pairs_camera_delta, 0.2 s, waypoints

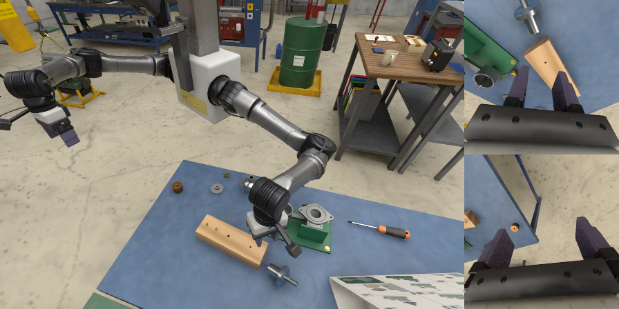R -545 -57 697, 4 77 63, -86 -30 42, 94. L 93 231 609, 4 77 64, -95 24 -22, 38. Base. Camera 787, -2 -72 -69

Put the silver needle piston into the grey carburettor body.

R: position x=+0 y=+0 z=+0 | L: position x=+36 y=+44 z=-1 rotation rx=-0.8 ry=-10.3 rz=-11.0 | base forward=+0 left=+0 turn_left=+0.0
